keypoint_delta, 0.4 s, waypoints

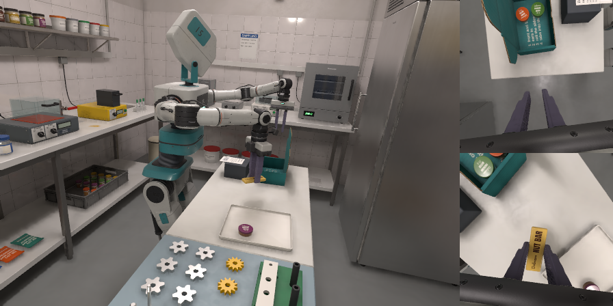R 137 468 1061, 0 100 -1, 44 -1 -90, 34. L 312 371 1552, -2 100 -9, -99 0 16, 27. Base. Camera 566, 2 33 95, 100 -7 0

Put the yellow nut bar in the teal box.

R525496644486500487514501520 L500500500
